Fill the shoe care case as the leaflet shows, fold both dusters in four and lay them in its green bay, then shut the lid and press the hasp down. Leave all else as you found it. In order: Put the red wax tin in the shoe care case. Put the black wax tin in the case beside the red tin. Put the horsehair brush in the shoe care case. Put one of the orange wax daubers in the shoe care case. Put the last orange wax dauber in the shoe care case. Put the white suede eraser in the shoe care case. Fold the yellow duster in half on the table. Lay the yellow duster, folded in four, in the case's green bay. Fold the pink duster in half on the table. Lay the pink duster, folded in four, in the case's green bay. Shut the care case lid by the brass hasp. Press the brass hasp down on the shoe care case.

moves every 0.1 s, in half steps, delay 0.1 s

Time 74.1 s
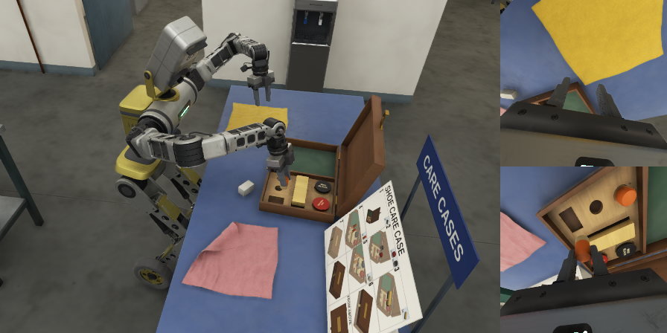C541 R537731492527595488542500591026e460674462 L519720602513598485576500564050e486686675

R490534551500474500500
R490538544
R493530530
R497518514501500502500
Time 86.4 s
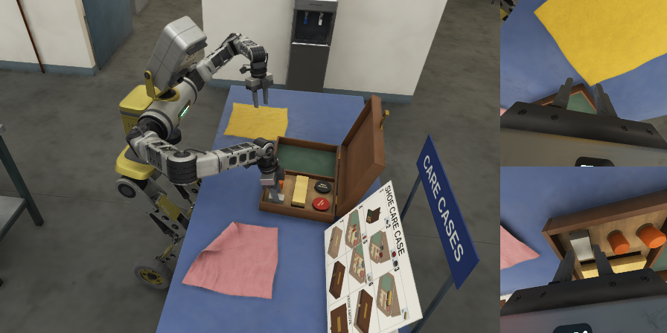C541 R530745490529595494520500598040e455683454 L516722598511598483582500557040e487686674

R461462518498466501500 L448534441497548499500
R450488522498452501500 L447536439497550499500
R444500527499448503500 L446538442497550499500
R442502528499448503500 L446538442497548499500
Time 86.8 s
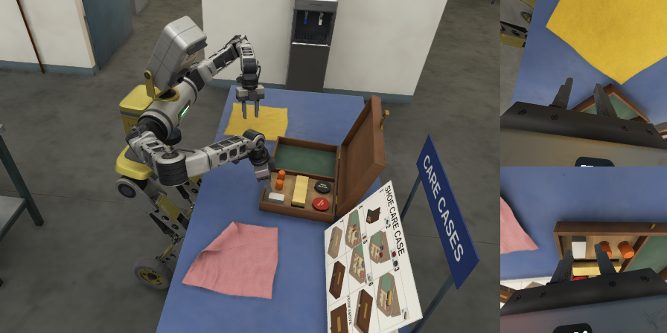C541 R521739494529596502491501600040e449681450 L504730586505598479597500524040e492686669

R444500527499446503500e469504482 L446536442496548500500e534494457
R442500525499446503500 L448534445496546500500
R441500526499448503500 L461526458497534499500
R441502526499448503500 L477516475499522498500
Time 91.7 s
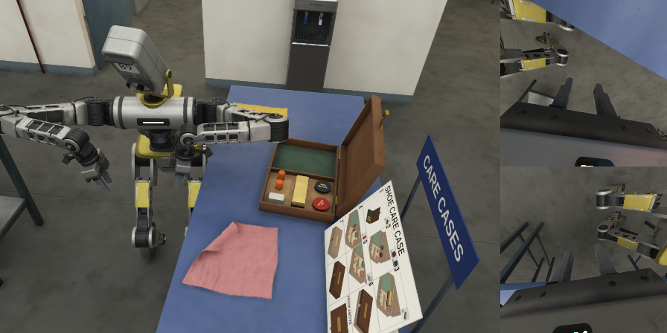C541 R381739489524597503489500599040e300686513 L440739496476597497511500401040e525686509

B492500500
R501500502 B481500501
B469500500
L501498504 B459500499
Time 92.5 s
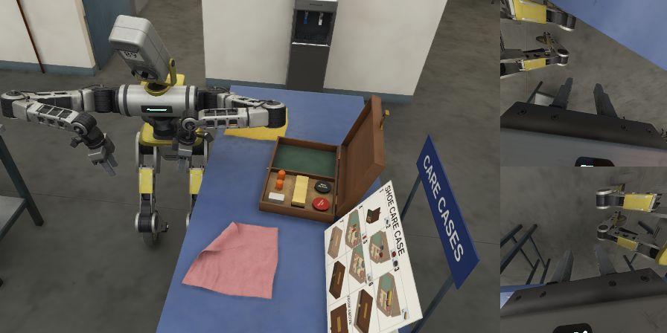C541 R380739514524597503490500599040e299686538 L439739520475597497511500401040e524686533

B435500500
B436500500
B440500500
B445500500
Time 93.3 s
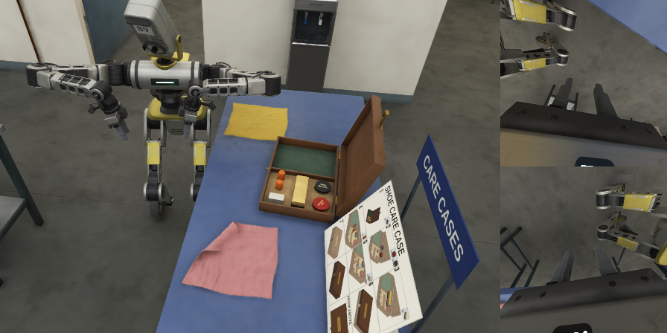C541 R379739565524597502490500599040e298686589 L438739571475597497510500401040e523686583

B492500500
B499500504
B501500510
B500500518
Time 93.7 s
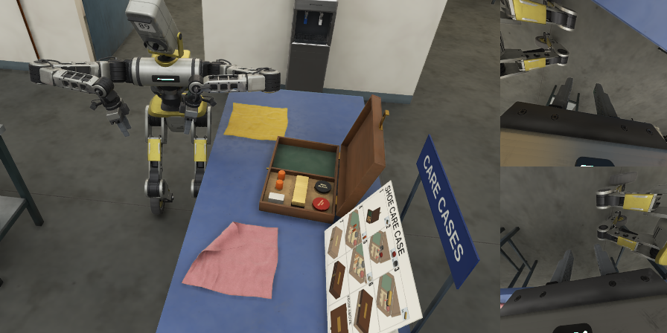C541 R379739570524597502489500599040e298686593 L439739576475597497511500401040e523686589

B500500526
R502500499 B500500533
B499500540
B499500547
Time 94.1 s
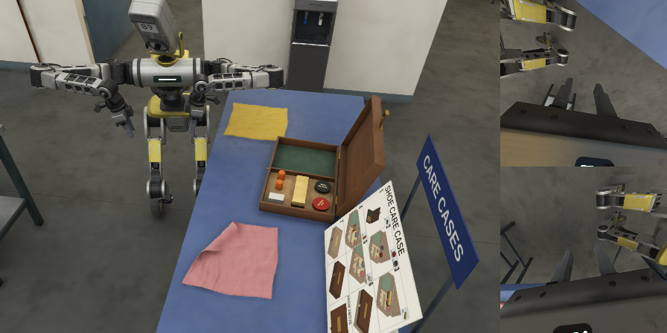C541 R385739567524597504482500598040e303686585 L444739578476597495518500402040e528686597

B500500553
L502500500 B500500559
B500500564
B500500568
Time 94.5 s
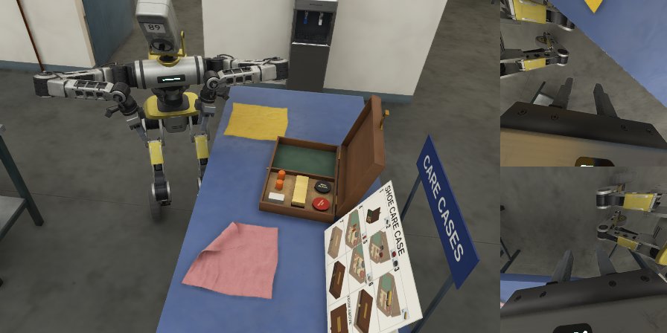C541 R399739564523597508466500594040e314686568 L455739584477597491534500406040e534686616

B500500572
B500500576
R502500500 B500500579
B500500580
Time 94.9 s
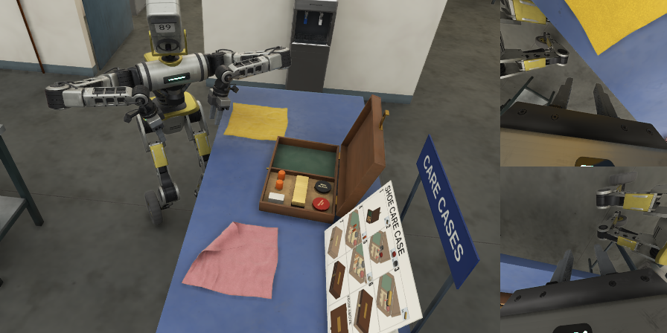C541 R417739563521597513446500584040e334686548 L468739595479597487554500416040e538686644

B500500581
B500500582
B500500582
B500500580
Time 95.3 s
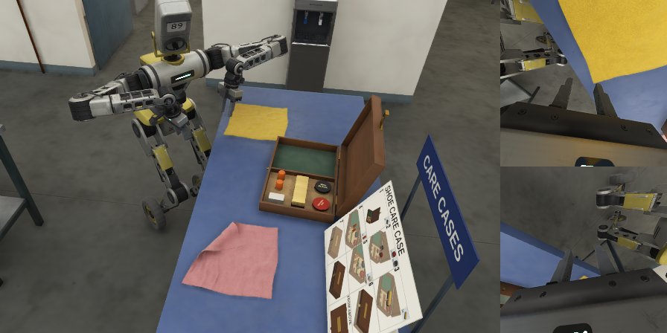C541 R439739566517597518427500568040e362686531 L480739610483597482573500432040e535686675

B500500578
B500500576
B500500573
B500500568
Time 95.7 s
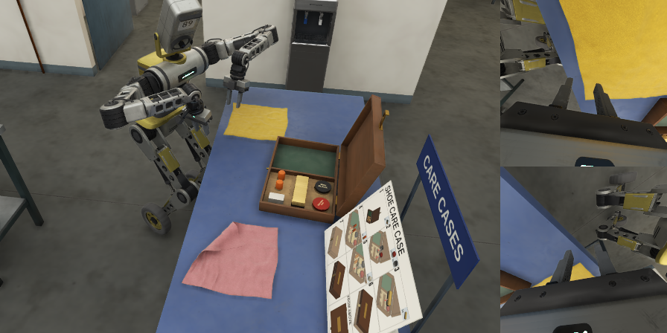C541 R458739575512597521413500549040e392686522 L487739627488597478587500451040e525686704

B500500564
B500500559
B500500553
R499500498 B500500547
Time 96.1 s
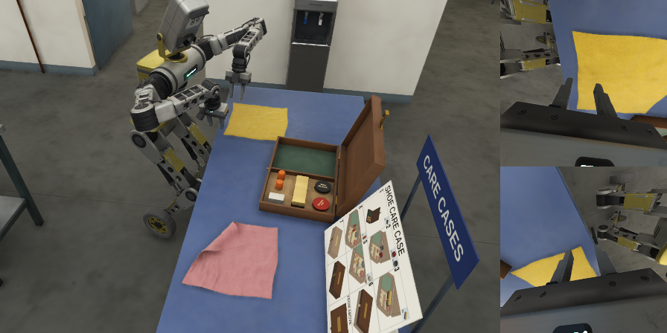C541 R473739587507597523404500528040e422686521 L489739644493597476596500472040e508686729

B500500540
B500500533
B500500526
L499500498 B500500519
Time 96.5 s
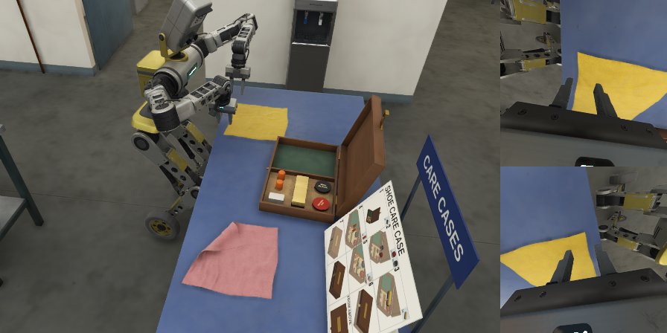C541 R479739593504597524402500518040e433686522 L489739652496597476598500482040e501686737

B500500511
R499500498
hold
hold
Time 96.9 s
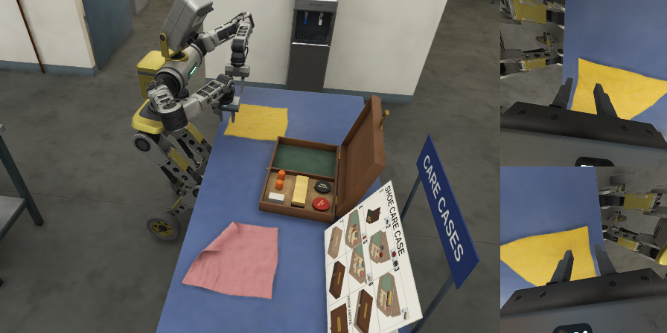C541 R481739596504597524401500514040e438686523 L489739655497597475599500486040e497686740

hold
R499508503 L499508503
R500516504500498500500 L496518505
R500520504 L496522505500498500500
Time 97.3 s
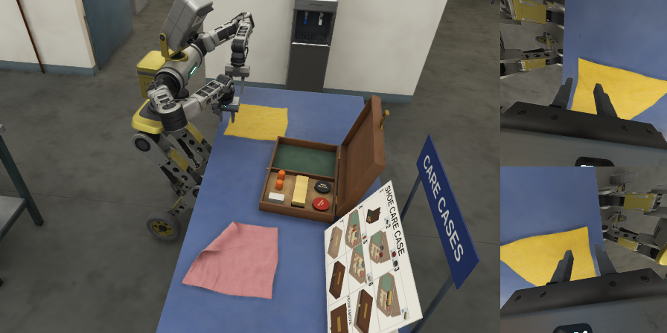C541 R480740596504597524401500514040e438687523 L489740655497597476599500486040e497687741

R499518503500498500500 L496518505
R499512503 L498510504
hold
hold
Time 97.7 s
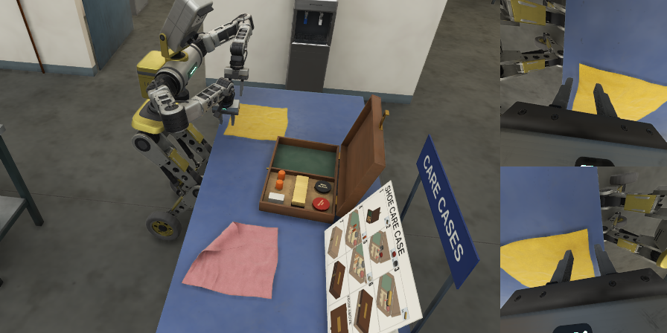C541 R480743596503597524401500513040e439688523 L488743656497597475599500487040e497688741

hold
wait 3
R499508498 L501508497
R497518499 L500520496500498500500
R497532499 L497534495
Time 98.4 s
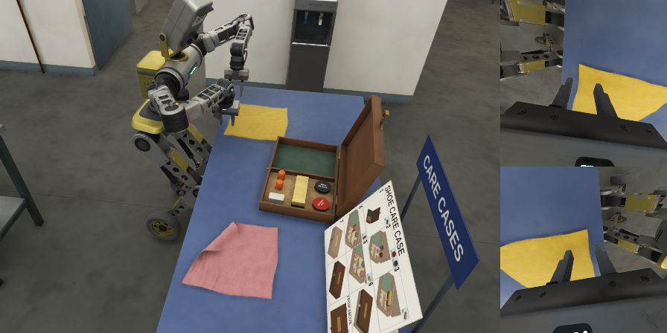C541 R480745596503597524401500513040e439688523 L488745656497597475599500487040e497688741

R497540502 L495540496
R498540501 L496540498
R498536501 L497534499
R500528500 L498528501
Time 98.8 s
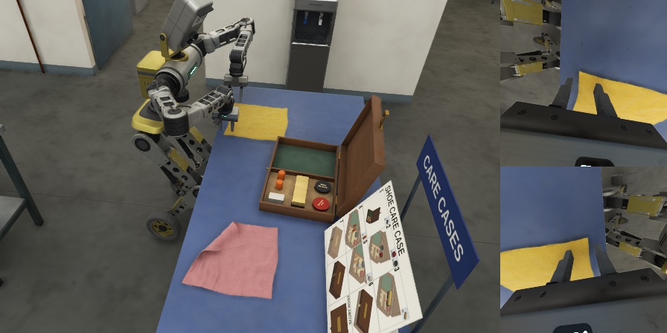C541 R480753597503597524401500513040e440691523 L487753655497597476599500488040e499692740

R500520500 L500522500
R500512500
L500504500
R500504500501500502460 L500504500501500502460
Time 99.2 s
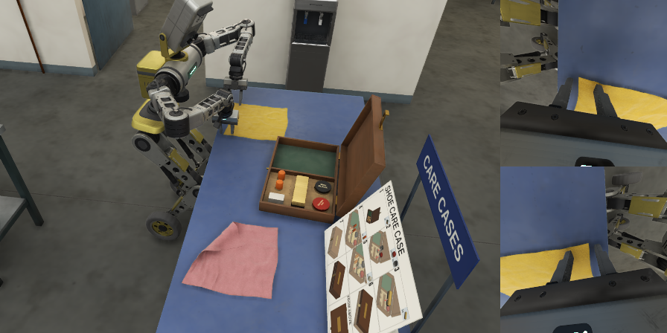C541 R480756597504597524401501513040e441693522 L487756655498597475599499488040e500694739

hold
hold
hold
hold
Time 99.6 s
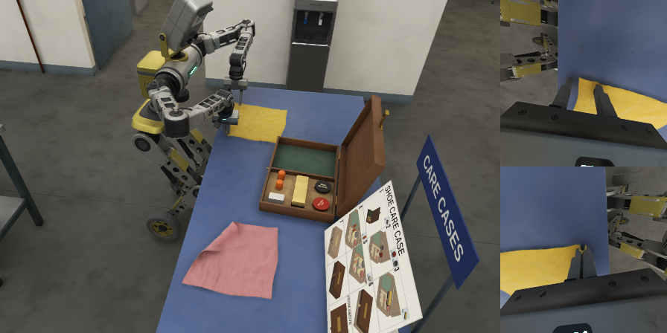C541 R480756597504597525401500513002e440693522 L487756655497597476599500488040e500694739

hold
hold
hold
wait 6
R500492500 L501492502
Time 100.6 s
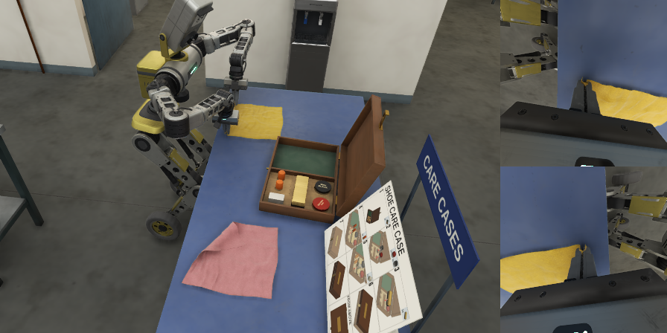C541 R480756597504597525401500513002e440693522 L487756655497597476599500488002e500694739

R502476499e499484503 L503478501e495482503
R509452499e498474504 L511452498
R515432498e499470505 L515432498
R521422497e501470506 L521424497
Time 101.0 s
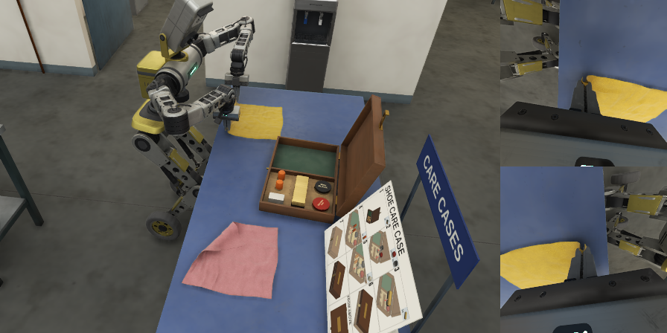C541 R481749597503597525401500513002e440691523 L489749655497597476599500488002e499691740

R526420494e502468508 L531420494
R538418490500502500500 L544416488500504500500
R548414486500504500500 L554414485
R552412486500506500500 L562414483500504500500
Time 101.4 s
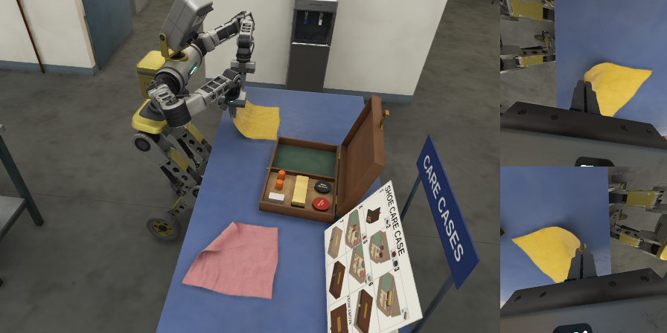C541 R488730595503597525401500514002e441684525 L497730653496597476599500486002e498684739

R553414488500506500500 L564414483500506500500
R555414487500506500500e523462528 L564414483500506500500e507468464
R554414485500506500500e524460533 L564414483499504498500e505464460
R554414485e527464535 L563412482499504498500e506466455
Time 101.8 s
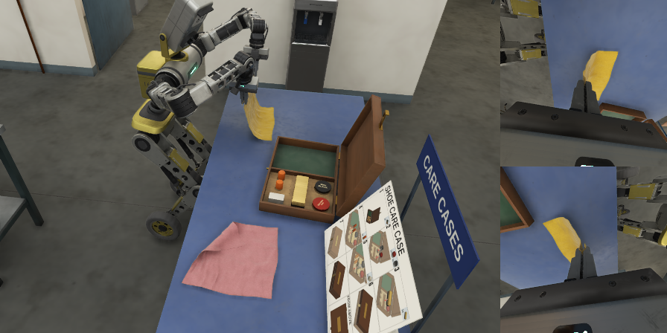C541 R500711592504597525402499518002e446676530 L511711649495597476598501482002e499678732

R554416485499504498500e529466538 L562414483500504500500e508466447
R549422488499506498500e528468539 L558422485500504500500e506468446
R542434489500506500500e524472537 L550434487499504498500
R530454492 L536452491
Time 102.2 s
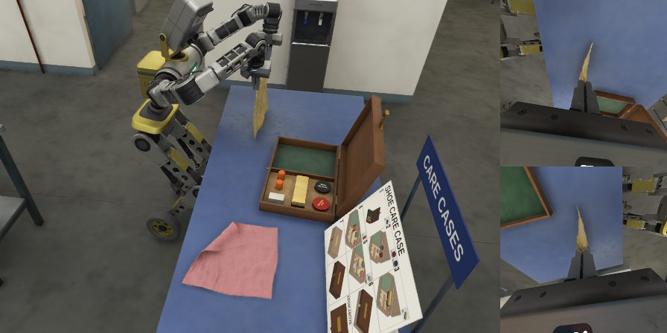C541 R512691588505597525402499522002e453667540 L525691645494597476598501478002e501669718

R518472494 L522472494
R508488498 L510488497
R504498500 L503498498
R510506497 L510506497
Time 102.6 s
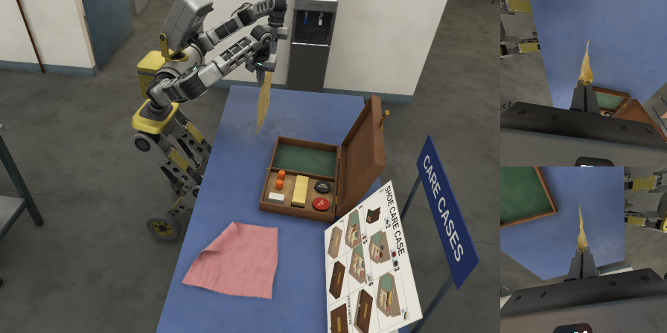C541 R515687588505597524402500522002e455666543 L528687645494597476598500478002e501667715

R511514496 L512514497
R492532502500502500500 L492532502
R466546508 L466546508
R447554512 L449554511500502500500
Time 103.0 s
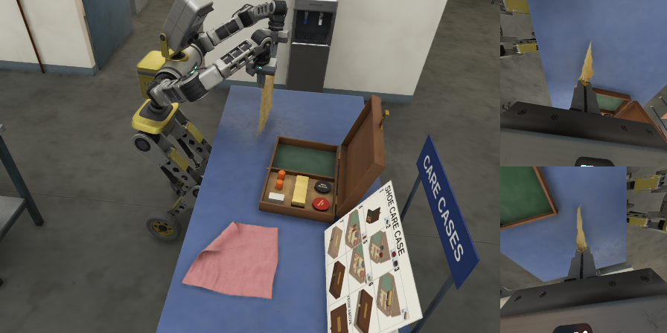C541 R514693588505597524403500523002e455667541 L527693645495597476598500478002e502669716

R443558513e463520461 L443558513
R441562514 L441562514
R437562516 L437562516e488516544
R436562514 L436562514
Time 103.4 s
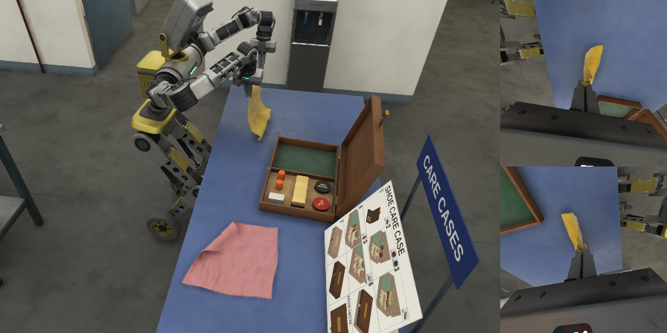C541 R501706591506597524403500523002e447672533 L515706648495597476597500478002e501675726

R436560514 L435560515
R435558515 L435560515
R435558515 L435558515
R436556514e469516483 L436556514
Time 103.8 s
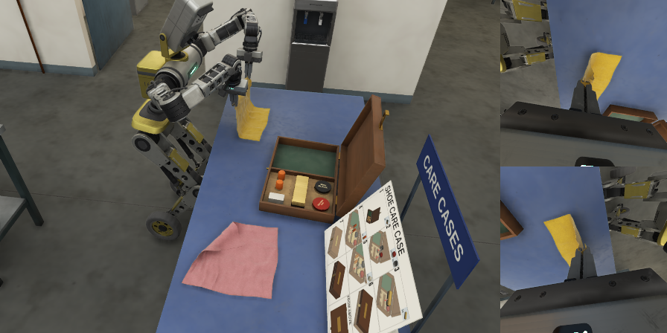C541 R485721595506597524403500523002e438680525 L498721651495597476597500478002e498680736

R441552514 L441552514
R455538510 L456540512
R472526507 L472526507
R486512504 L488512503
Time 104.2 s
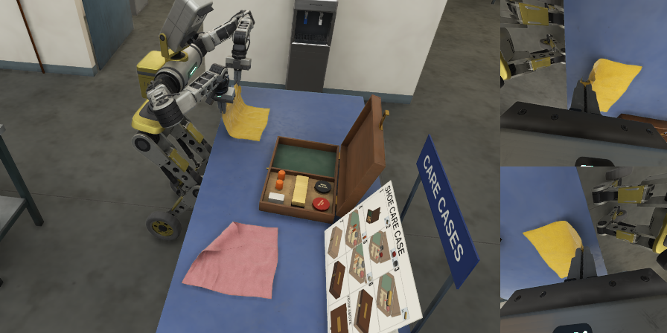C541 R476729597506597524403500523002e434682523 L489729654495597476597500477002e497683738

hold
hold
hold
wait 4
R514504496 L512502497e499494498
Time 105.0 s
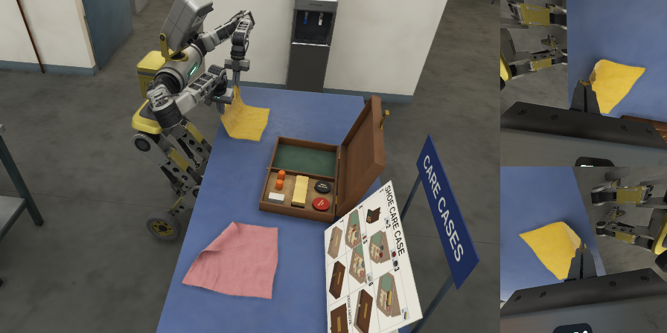C541 R474730597506597524403500523002e434683522 L488730654494597476597500477002e498683739

R533506493498498501500 L528504493
R557508487 L553506488
R575510482 L573510483500498500500
R581518481e535504512 L581516481
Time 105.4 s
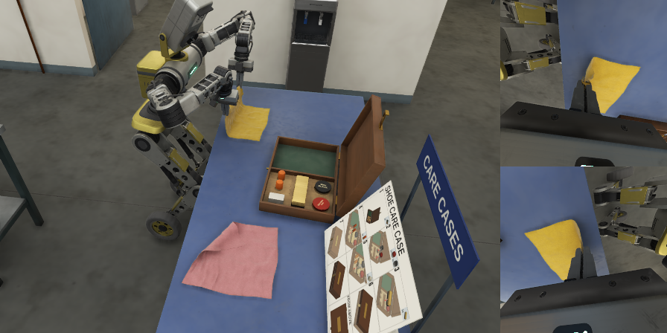C541 R481731596505597524402499522002e438683524 L494731652494597476597500477002e498683737

R579524482e536506514 L579524482
R573534483e532510511 L572534484
R564542483499500498500e533514513 L564542486
R556548486e529518511 L556548486
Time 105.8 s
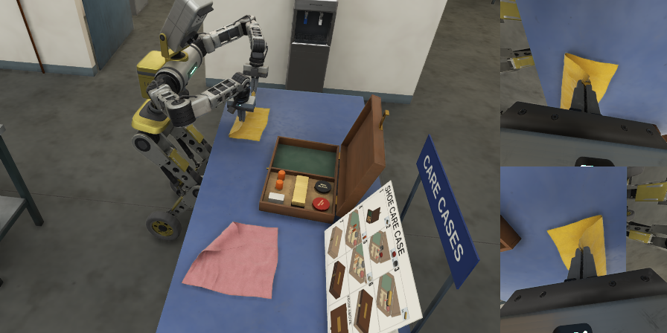C541 R499736591504597524402499522002e446685527 L512736648494597476598501478002e503687732

R551552489e530520512 L549552488
R533552493e520520507 L533550493
R514546496e510520501 L515548498
R503540498e504516500 L503540498
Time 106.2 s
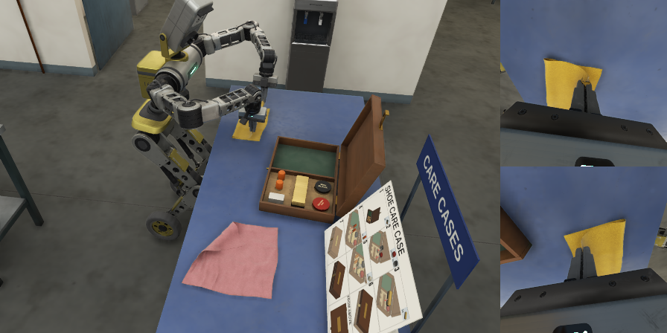C541 R509748589505597524402499522002e452689529 L522747646494597476598501478002e505693728

R500532500502500499515e502512499 L499532498500498500515
R498516501 L497516499
R498506501500500500500 L498504501
hold
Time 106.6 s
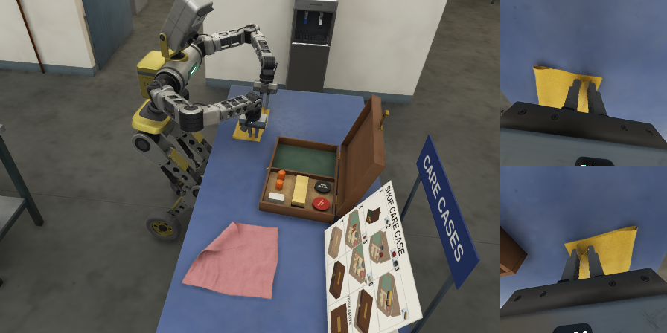C541 R510754589505597524402500522017e452692529 L522754645494597476598501479017e506696728

R500500500
hold
R502498499500500500509 L502500499499500498509
R512500497 L512500497
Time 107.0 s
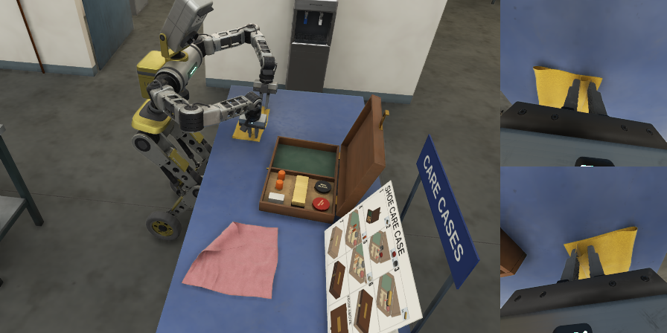C541 R510754589505597524402500522021e453692529 L522754646495597476598500479017e506696728

R525500495 L525500495
R539502491 L539502491
R550498490 L550500490
R543482491 L545482490
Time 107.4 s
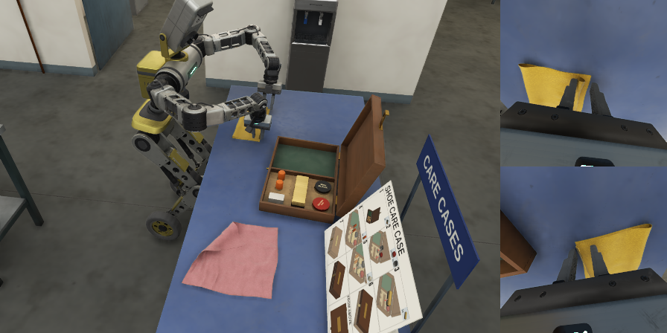C541 R516755587505597524402500522026e455692531 L529754644495597475598500479026e507696726

R533466493 L533464493e506482478
R519462496 L519462496502500499500e500474488
R509470499500498500529 L509468499e498482497
R502482508498492501500 L503470501
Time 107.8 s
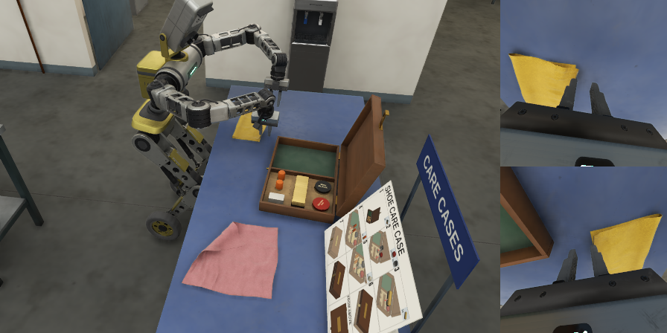C541 R522748586505597524402500521028e459691534 L535748643495597476598500479026e508694722

R498494520497486499500 L499468505500496500524
R495500535496474500500e521492520 L486464527500482500500
R492500551494462501500e530486531 L476460554501468502500
R492496562493456500500 L471460570503458501500
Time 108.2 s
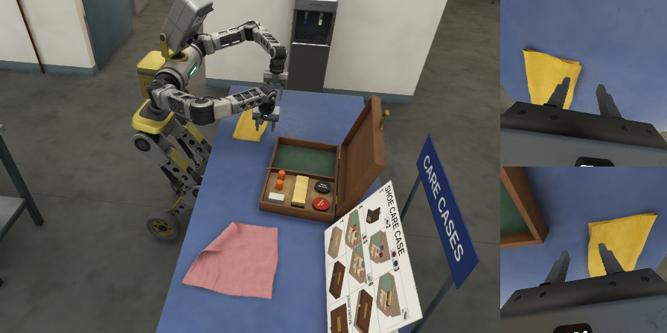C541 R522746592501598522400500506055e462689537 L533740647497597476599500488050e507690725

R492498565493452500500 L467462575503452501500
R489498564492450498500 L465460576503452501500
R490498566494450497500 L466460577503452501500
R490498566494452497500 L465462578504452502500
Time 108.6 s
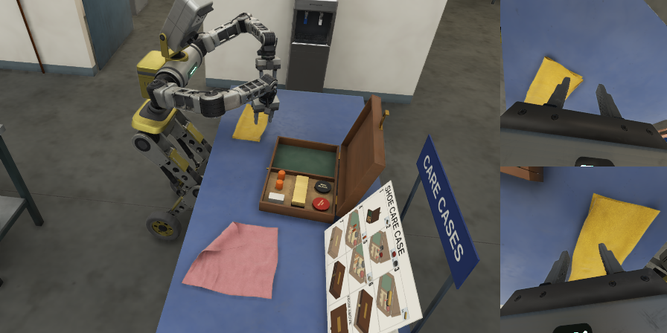C541 R520746606495599515405500469055e470688546 L526731663506597478597500524050e498687740

R492498565494452497500 L466462577502452503500e445492557
R492496565494452497500 L467462575503452501500
R492498565495452496500e526490557 L467464570503456501500
R492498565494450494500 L476474554501468502500
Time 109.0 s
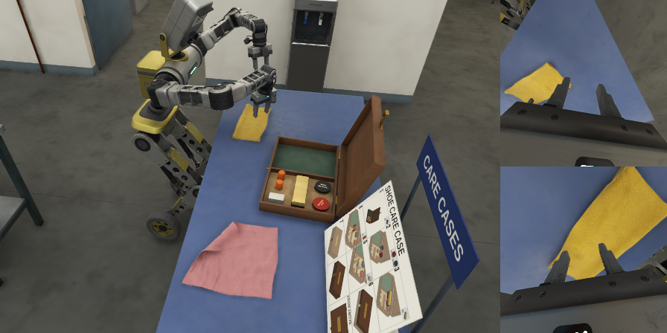C541 R518745621493599508423499436055e477687558 L519723680513598483582500557050e486685753

R492496565494450494500 L487484533501480502500
R492498565496452493500 L495492515503490501500
R492498565499452494500
R490498562499454494500 L500500500501500502500
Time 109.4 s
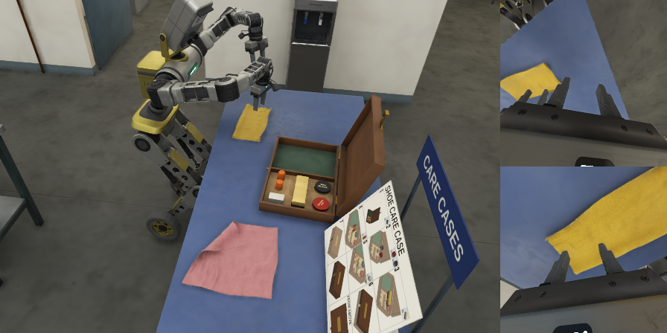C541 R516745635496600502452500412055e482686570 L516719687514598485573499568050e480687758

R493498555499458494500e509494548
R496498541499470494500
R496500525498482497500
R497500511500492500500
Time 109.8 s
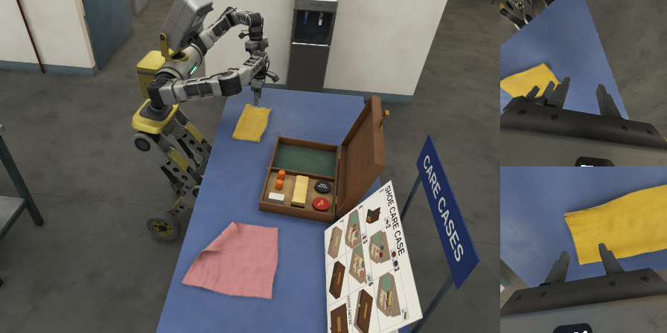C541 R514744646500600500478499402055e484685580 L516719687514598486573500568050e480686758

R499500503
hold
hold
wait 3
R503508498499502498500
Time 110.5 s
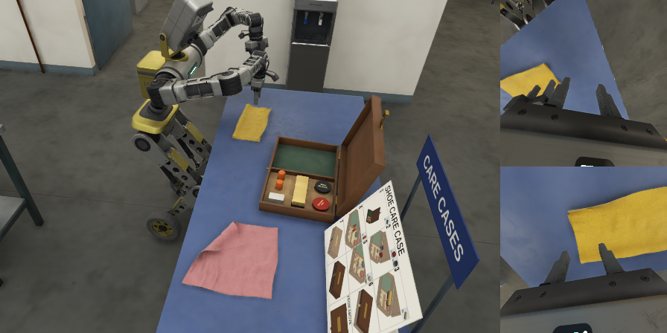C541 R514744647499600500480500402055e484686581 L516720687513598486573500568050e480686758

R505516497
R507530496497504499500
R509540495497506499500
R505542497
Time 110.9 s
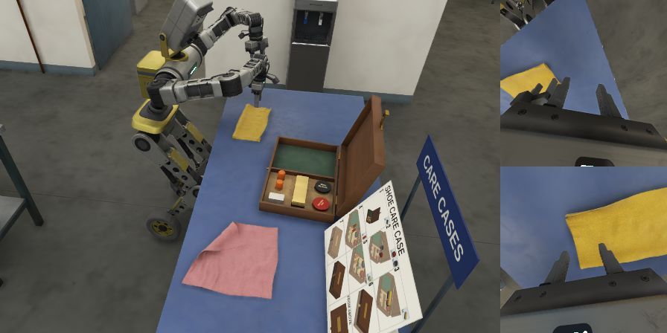C541 R515749646500600498477498403055e485687582 L516720687513598486573500568050e480686758

R502536499500502500500
R500528500
R502520499
R500510500
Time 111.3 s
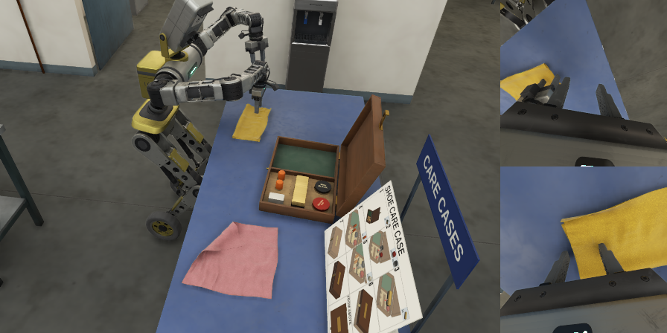C541 R516757646500600498476498403055e486692582 L516720687513598486573500568050e480686758

R500506500500500500489
R500506496
R498506489500500500478e498494492
R496506486
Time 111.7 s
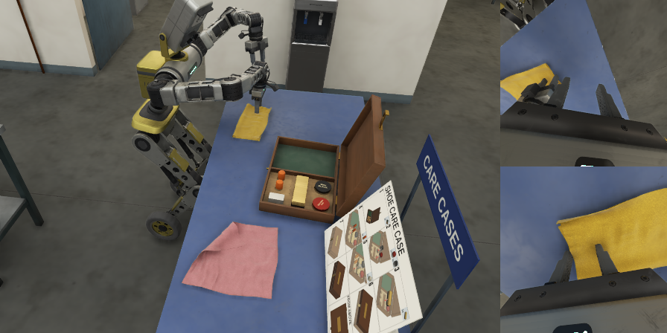C541 R516757645500600498476498403034e486692582 L516720687514598486573500568050e480686758

R496506486500500500490
R496506486
R496506486501500502490
R496506486501500502490
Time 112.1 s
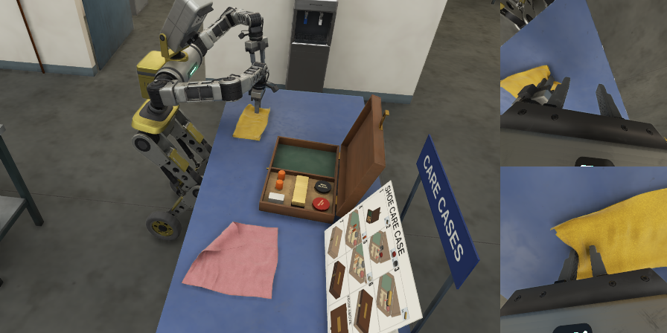C541 R515757642500600498476498403013e485691579 L516720687514598486573500568050e480686758

R497506488500500500493
R496506486500500500493 L500500500
R496506486
R498506489
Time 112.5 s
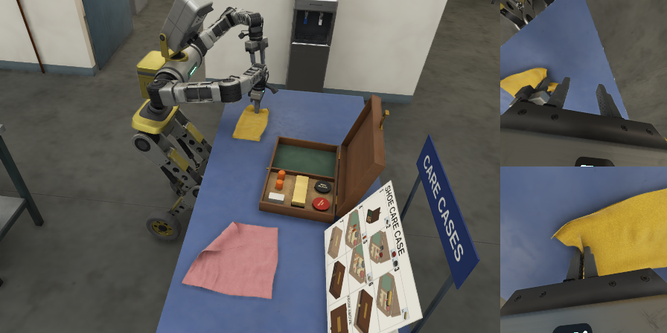C541 R515757640500600499476499403004e485691576 L516720687514598486573500568050e480686758

hold
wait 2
R499504498
R499500498
R499496498
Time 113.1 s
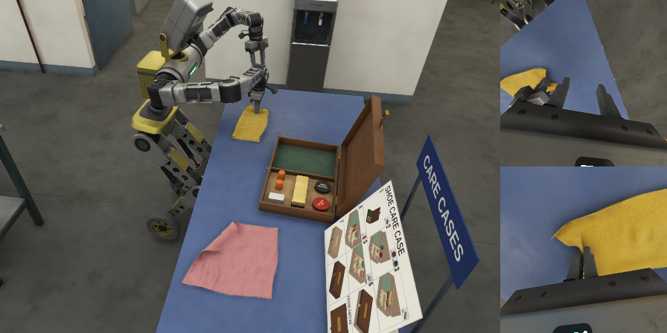C541 R515757639500600498476499403004e485691575 L516720687514598486573500568050e480686758

R498488497500500500495
R498476492
R497464488
R497452483
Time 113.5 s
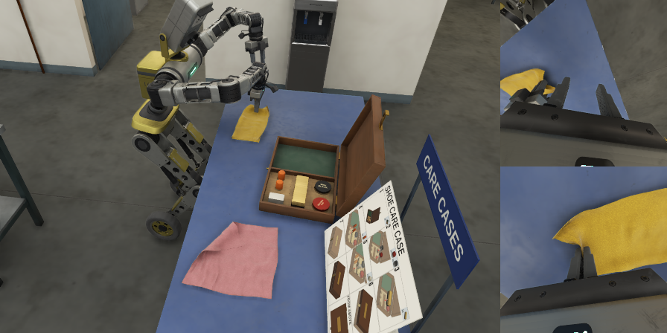C541 R514753638500600498476498403002e484690574 L516719687513598486573500568050e480686758

R494442478502500499500e486466476
R491440468e481466467
R489444460e479474459
R489452453501500502500e478478458
